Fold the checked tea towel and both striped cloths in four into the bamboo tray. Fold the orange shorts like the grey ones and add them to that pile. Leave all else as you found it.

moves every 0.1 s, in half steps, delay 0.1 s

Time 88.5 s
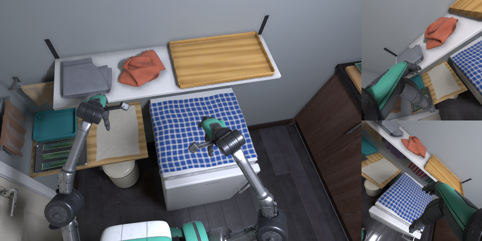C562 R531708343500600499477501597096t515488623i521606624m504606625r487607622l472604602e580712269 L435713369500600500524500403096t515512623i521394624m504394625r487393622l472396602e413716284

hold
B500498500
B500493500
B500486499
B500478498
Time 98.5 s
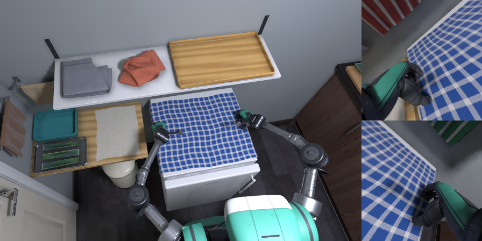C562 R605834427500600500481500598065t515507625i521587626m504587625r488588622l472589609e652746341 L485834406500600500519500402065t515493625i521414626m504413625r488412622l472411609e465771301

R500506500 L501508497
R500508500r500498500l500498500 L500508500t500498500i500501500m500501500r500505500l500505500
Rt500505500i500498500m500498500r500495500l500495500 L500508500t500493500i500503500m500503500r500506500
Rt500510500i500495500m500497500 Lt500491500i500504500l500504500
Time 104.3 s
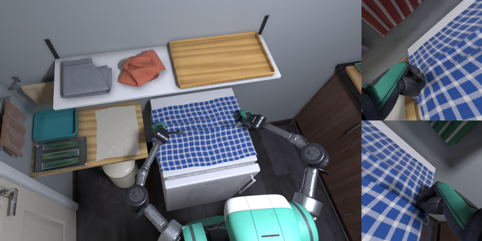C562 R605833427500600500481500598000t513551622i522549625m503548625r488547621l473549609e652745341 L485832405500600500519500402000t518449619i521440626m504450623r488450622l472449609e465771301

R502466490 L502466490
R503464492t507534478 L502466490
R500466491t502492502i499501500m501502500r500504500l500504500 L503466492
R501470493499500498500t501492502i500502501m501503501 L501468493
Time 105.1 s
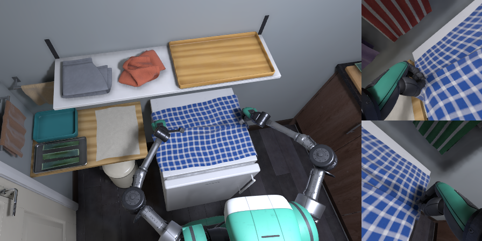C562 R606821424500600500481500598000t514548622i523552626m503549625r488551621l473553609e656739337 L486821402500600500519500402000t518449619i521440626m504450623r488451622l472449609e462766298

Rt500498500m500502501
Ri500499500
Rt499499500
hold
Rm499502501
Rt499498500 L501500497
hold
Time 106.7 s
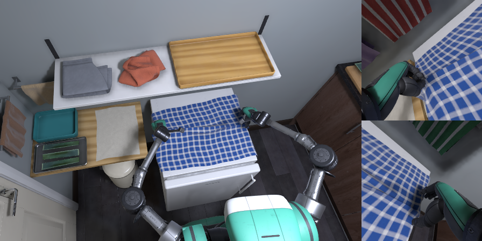C562 R606820424500600500481500598077t513499624i525592628m501591628r486592623l471588610e656738337 L486820402500600500519500402000t518449619i521440626m504450623r488451622l472449609e462766298

Rt501500501i498508498m502505499l500508497
R500500500
R497502499
R497504499t501501500i499500499m501499499
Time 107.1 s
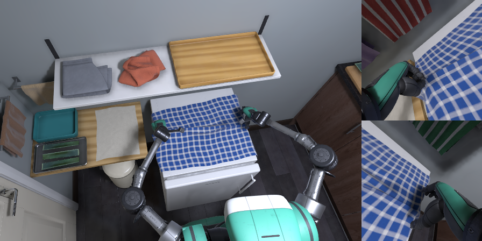C562 R606820424500600500481500598088t514496624i522600626m503598626r487597622l472597606e656738337 L486820402500600500519500402000t518449619i521440626m504450623r488451622l472449609e462766298

R497504499
R496504502i499500499
R496504502
R496506502i500504498
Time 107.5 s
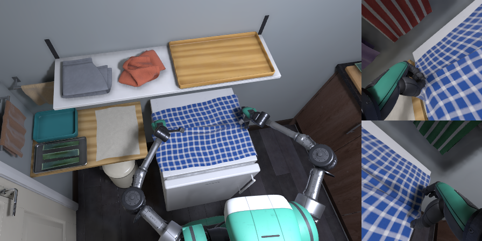C562 R605822424500600500481500598085t515497624i521596627m504596625r487597622l472598606e655739337 L486820402500600500519500402000t518449619i521440626m504450623r488451622l472449609e462766298

R498506501
R498506501
R497504499
R496504500
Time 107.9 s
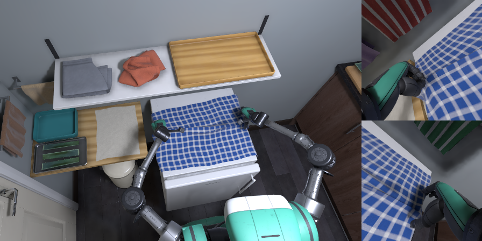C562 R605823425500600500481500598084t515497624i521596627m504596625r487597622l472598606e655739338 L486820402500600500519500402000t518449619i521440626m504450623r488451622l472449609e462766298

R496504500
R498506501
R498504501
R498502501
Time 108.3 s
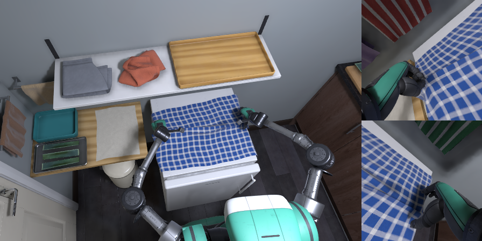C562 R604824425500600500481500598084t515497624i521596627m504596625r487597622l472598606e654740338 L486820402500600500519500402000t518449619i521440626m504450623r488451622l472449609e462766298

R497500499
hold
R500500500
hold
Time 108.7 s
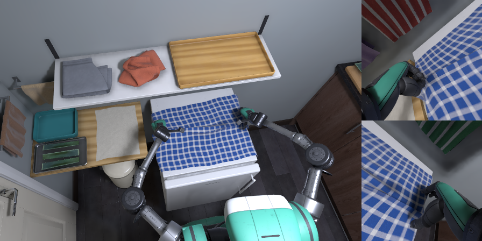C562 R604825425500600500481500598084t515497624i521596627m504596625r487597622l472598606e653740338 L486820402500600500519500402000t518449619i521440626m504450623r488451622l472449609e462766298

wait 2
R499504498501498502500
R499510498
R499518498
R500524500
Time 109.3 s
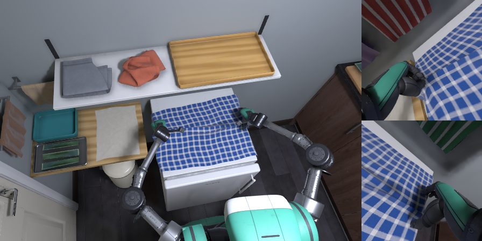C562 R603826425500600500480500598084t515497624i521596627m504596625r487597622l472598606e654740338 L486820402500600500519500402000t518449619i521440626m504450623r488451622l472449609e462766298

R499526498
R499524498
R500520500
R500514500
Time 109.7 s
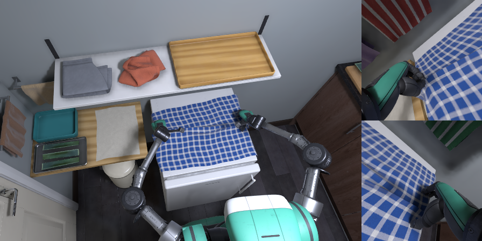C562 R603831425500600500480500598084t515497624i521596627m504596625r487597622l472598606e652742340 L486820402500600500519500402000t518449619i521440626m504450623r488451622l472449609e462766298

R500508500
hold
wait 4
R499502498
R499504498
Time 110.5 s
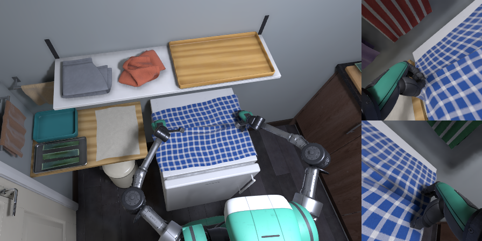C562 R603833425500600500480500598084t515497624i521596627m504596625r487597622l472598606e652743340 L486820402500600500519500402000t518449619i521440626m504450623r488451622l472449609e462766298

R500506500
R500506500
R500508500
R499508498
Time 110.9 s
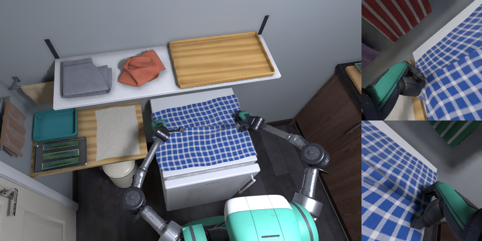C562 R603834425500600500480500598084t515497624i520596627m504596625r487597622l472598606e651744341 L486820402500600500519500402000t518449619i521440626m504450623r488451622l472449609e462766298

R501508497i501505497
R502508499
R502508499i501503496
Ri500498498
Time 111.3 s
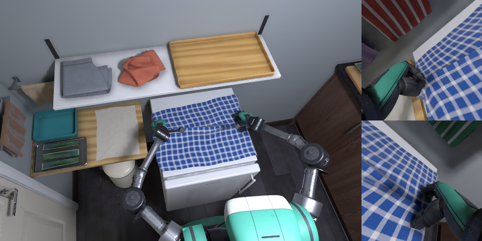C562 R603834425499600501480499598086t515497624i521599625m504596625r487597622l472598606e651744341 L486820402500600500519500402000t518449619i521440626m504450623r488451622l472449609e462766298

Ri500497501m500501501
hold
Rt500504501i500490502m500496501r500497500l500499501
Rt500507501i500492501m500495501r500495500l500497501
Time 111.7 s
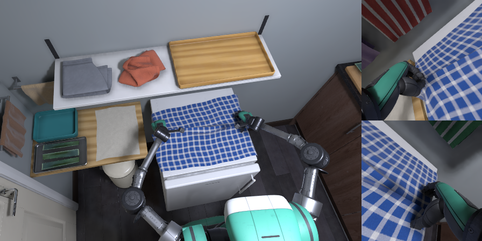C562 R603834425499600501480499598086t515497624i521598625m504596625r487597622l472598606e651744341 L486820402500600500519500402000t518449619i521440626m504450623r488451622l472449609e462766298

R502510499t500506500m500495500l500496502
Ri500496500m500495500r500495500l500495502
Rt500505500i500496500m500495500r500495500l500494501
Rt500506500m500495500r500495500l500495501
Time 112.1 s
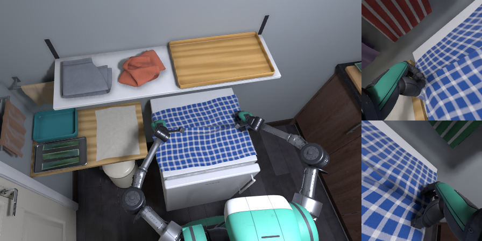C562 R603834425500600501480499598077t515500624i521589626m504593625r487592622l472593608e651744341 L486820402500600500519500402000t518449619i521440626m504450623r488451622l472449609e462766298

Rt500507501i500496500m500495501r500495500l500495500
Ri500496500m500495501r500495500l500494500
Rt500506500i500496500m500495500r500495500
R504510498i500495500m500495500r500495500l500494500
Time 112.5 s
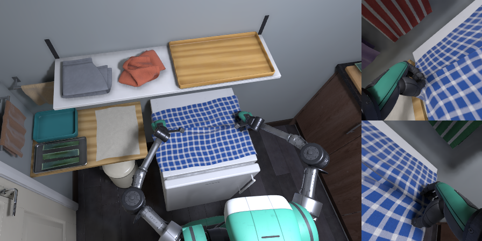C562 R603834425499600501480499598069t515503624i521585626m504589625r488585622l473584609e651744341 L486820402500600500519500402000t518449619i521440626m504450623r488451622l472449609e462766298

Ri500495500m500495500r500495500l500494500
Rt500506500i500495500m500495500r500495500l500494500
Rt500506500i500495500m500495500r500495500l500495500
Rt500507500i500495500m500495500r500495500l500495500
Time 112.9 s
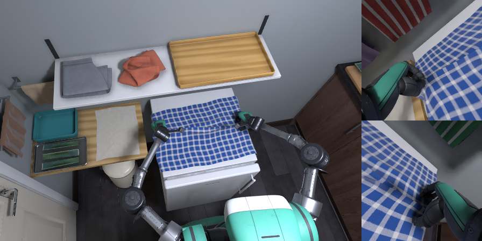C562 R603834425499600501480499598061t515506624i521580626m504584625r488579622l473577609e651744341 L486820402500600500519500402000t518449619i521440626m504450623r488451622l472449609e462766298

Rt500507500i500495500m500495500r500495500l500495500
Rt500506500i500495500m500495500r500495500l500495500
Rt500506500i500494500m500495500r500495500l500495500
Rt500506500i500494500m500495500r500495500l500495500
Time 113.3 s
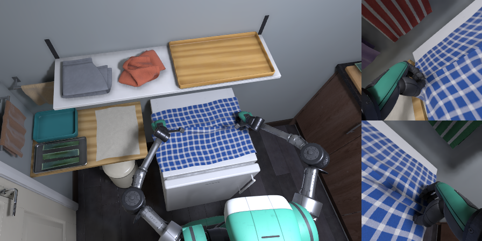C562 R603834425499600501480499598051t515511624i521576626m504579625r488573622l472571609e651744341 L486820402500600500519500402000t518449619i521440626m504450623r488451622l472449609e462766298

Rt500506500i500494499m500495500r500495500l500495500
Rt500506500i500494499m500495500r500495500l500495500
R502508499i500495500m500495500r500495500l500495500
Rt500506500m500496500r500495500l500495500
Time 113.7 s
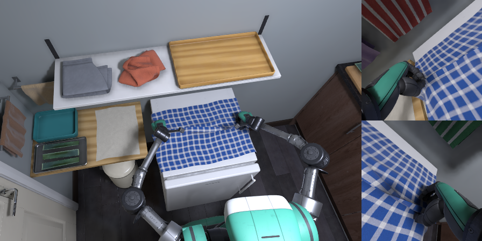C562 R603834425499600500480500598039t514516624i521568625m504572625r488566622l472564609e651744341 L486820402500600500519500402000t518449619i521440626m504450623r488451622l472449609e462766298

R503510501t501506500i500497500m500496500r500495500l500495500
Rt501506500i500495500m500496500r500495500l500495500
Rt500506500m500496500r500495500l500495500
Rt500506500i500496500m500495500r500495500l500495500
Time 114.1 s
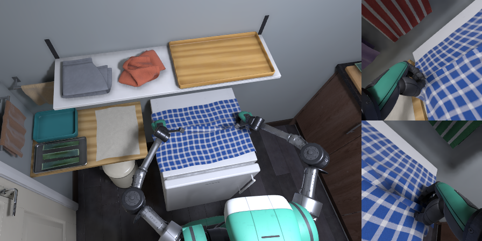C562 R603834425499600500480500598032t515519624i521564625m504568625r488560622l472558609e651744341 L486820402500600500519500402000t518449619i521440626m504450623r488451622l472449609e462766298

R502508499t500506500i500495500m500495500r500495500l500495500
Rt500507500i500495500m500495500r500495500l500495500
R503510501t501507500i500495500m500495500r500494500l501495500
Rt501507500i500495500m500495500r500494500
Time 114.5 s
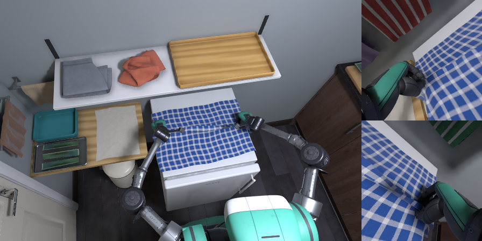C562 R603834425499600500480500598022t514524624i521559625m504562625r488554622l472552609e651744341 L486820402500600500519500402000t518449619i521440626m504450623r488451622l472449609e462766298

Rt501507500i500495500m500495500r500494500
Rt500507500i500494500m500495500
Rt500508500i500494500m500495500
R502510499t500509499i500493498m500495500
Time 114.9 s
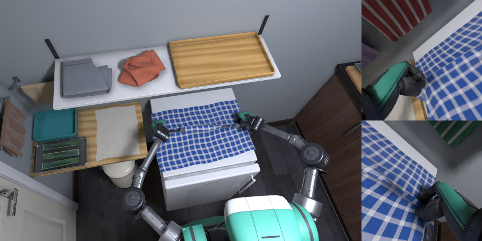C562 R603834425499600500480500598011t515529625i521554626m504556625r487547622l473548609e651744341 L486820402500600500519500402000t518449619i521440626m504450623r488451622l472449609e462766298

Rt500503499m500495500
R503508501m500495500
Rm500494500
Rt501509498i500498499m500500499
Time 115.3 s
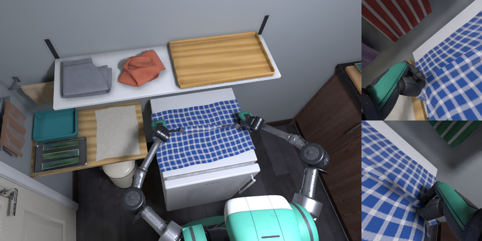C562 R603834425499600500480500598003t514531625i521546624m504551626r487547622l473548609e651744341 L486820402500600500519500402000t518449619i521440626m504450623r488451622l472449609e462766298

R504510498t502514497i499496498m500500498 L500500500
Rt502516496i499495498m500500498
hold
hold
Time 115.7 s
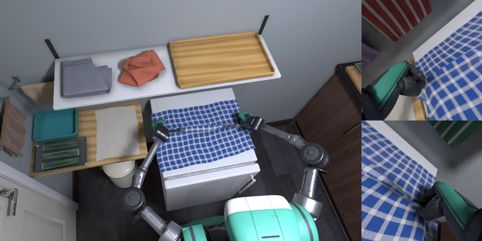C562 R603834425499600500480500598001t514532625i521546624m504550624r487547622l473548609e651744341 L486820402500600500519500402000t518449619i521440626m504450623r488451622l472449609e462766298

hold
hold
hold
hold
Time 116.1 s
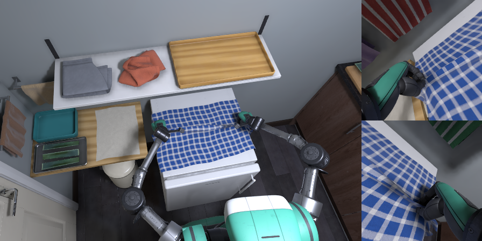C562 R603834425499600500480500598000t514533625i521546624m504550624r487547622l473548609e651744341 L486820402500600500519500402000t518449619i521440626m504450623r488451622l472449609e462766298

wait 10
R503508501
hold
hold
hold
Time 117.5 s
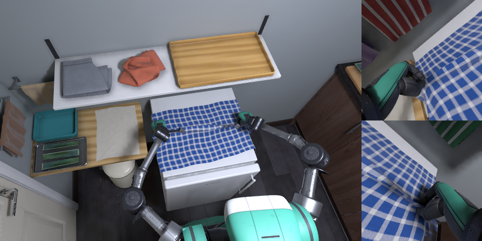C562 R603834425499600500480500598000t514533625i521547624m504550624r487547622l473548609e651744341 L486820402500600500519500402000t518449619i521440626m504450623r488451622l472449609e462766298

R503510501
hold
hold
hold
hold
hold
hold
R502508499
hold
R503510501
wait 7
R502508499
hold
hold
R503510501
hold
hold
hold
R502502499
R504500498
R504494498e512502497
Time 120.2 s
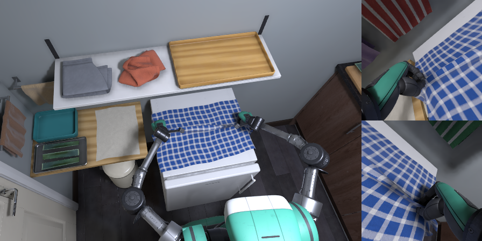C562 R603834425500600500480500598000t514533625i521547624m504550624r487547622l473548609e651744341 L486820402500600500519500402000t518449619i521440626m504450623r488451622l472449609e462766298

R504486498e515502495 Li498528488
R501478497e513500496
R501472497e514496493
R501470497e514496493 Lt503474483i498528487m500507496
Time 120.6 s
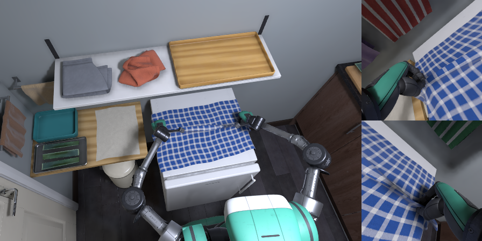C562 R603832424500600500480500598000t514533625i521547624m504550624r487547622l473548609e653744340 L486820402500600500519500402000t518449619i521440627m504450623r488451622l472449609e462766298

R503472496e510490493
R501470497e504484494 Lt503473483
R501472497e504486494 Ll500501500
R501476497e506492495 Lr500501500
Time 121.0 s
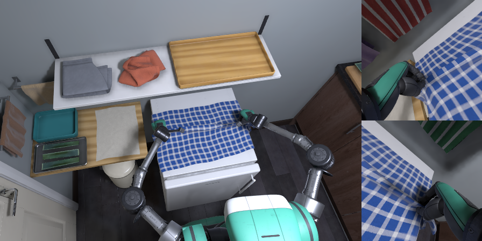C562 R604826424500600500480500598000t514533625i521547624m504550624r487547622l473548609e656742338 L486820402500600500519500402000t518449619i521440627m504452623r488451622l472449609e462766298

R501480497500502500500e508494494 Li498529487
R502484499
R502490499
R500494500 Lm501506497
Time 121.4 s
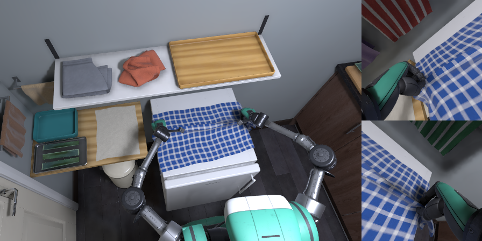C562 R604821424500600500481500598000t514533625i521547624m504550624r487547622l473548609e657740337 L486820402500600500519500402000t518449620i522440627m504452622r488452622l472450609e462766298

hold
hold
R501492497 L501494497
R501486497502500499500 L501486497
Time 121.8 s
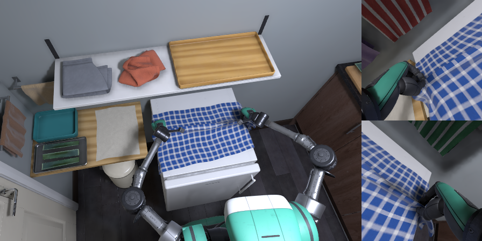C562 R604821424500600500481500598000t514533625i521547624m504550624r487547622l473548609e657740337 L486820402500600500519500402000t518449620i522440627m504453622r488452622l472450609e462766298

R501480497504500500500 L500478496503500501500
R502476495 L500474496505500502500
R502468495504500500500 L499468494507500501500
R501462493507500501500 L501462493507500501500
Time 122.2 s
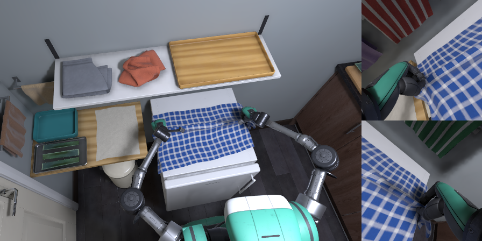C562 R604817423500600502481498598000t514533625i521547624m504550624r487547622l473548609e658738336 L486817401499600502519502402000t518449620i522440627m504453622r488452622l472450609e461765296

R504460494507500501500 L500460491507500501500
R503460492505500502500 L500460491
R501458493505498502500 L501458493505502502500
R502458495507498501500 L501458493507502501500
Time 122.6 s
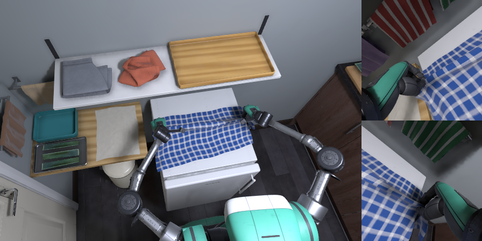C562 R604809422499600507481493598000t514533625i521547624m504550624r487547622l473548609e661734332 L486809400499600507519507402000t518449620i522440627m504453622r488452622l472450609e459762294

R504460494507500501500 L500460491507500501500
R503460492507500501500 L500460491507500501500
R501458493507500501500 L498460492507500501500
R504460494507500501500e515494486 L500460491507500501500
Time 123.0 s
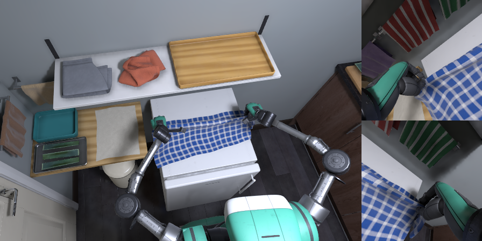C562 R605801421498599512481488597000t514533625i521547624m504550624r487547622l473548609e664731329 L486800399498599512519512402000t518449620i522440627m504453622r488452622l472450609e457760291

R504460494507500501500e517496485 L500460491508500503500
R503460492510500502500 L500460491510500502500
R503460492510500502500 L500460491510500502500
R503460492510500502500 L500460491510500502500
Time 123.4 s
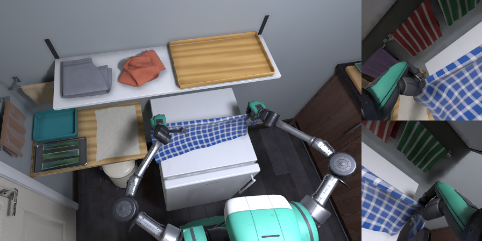C562 R605792420497598518481482596000t514533625i521547624m504550624r487547622l473548609e667729326 L486792397497598518518518403000t518449620i522440627m504453622r488452622l472450609e456758288

R503460492510500502500 L500458491510500502500
R504460494510500502500 L500460491512500501500
R504460494510500502500 L500460491512500501500
R503460492510500502500 L500462491510500502500
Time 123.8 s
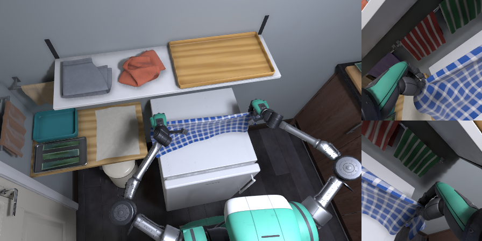C562 R606784419496597525481474595000t514533625i521547624m504550624r487547622l473548609e670727322 L486784396495597525518526405000t518449620i522440627m504453622r488452622l472450609e454757285

R503466492510500502500 L500466491508500503500
R504470494508500503500 L499472494508500503500
R503480496505500502500 L500478496
R504484498504500500500 L498484496504500500500
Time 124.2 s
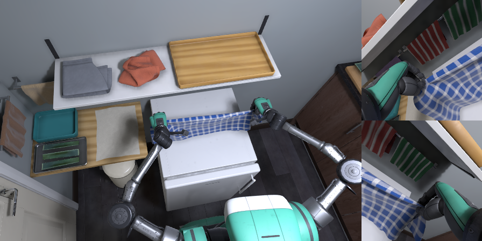C562 R606777418494595532482468593000t514533625i521547624m504550624r487547622l473548609e673726319 L486777394494595532517532407000t518449620i522440627m504453622r488452622l472450609e453756283

R502492499 L499492498
hold
hold
hold
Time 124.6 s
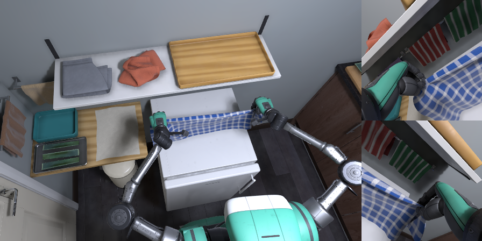C562 R606775417494594534482466592000t514533625i521547624m504550624r487547622l473548609e673726318 L486775394494594534517534408000t518449620i522440627m504453622r488452622l472450609e453756282

hold
hold
hold
hold
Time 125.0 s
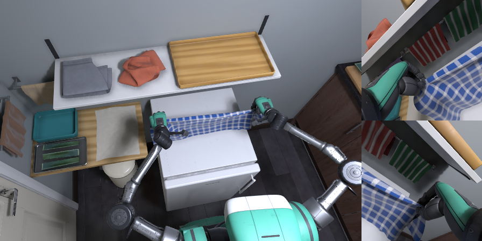C562 R606775417494594534482466592000t514533625i521547624m504550624r487547622l473548609e673726318 L486775394494594533517534408000t518449620i522440627m504453622r488452622l472450609e453756282

hold
hold
hold
hold
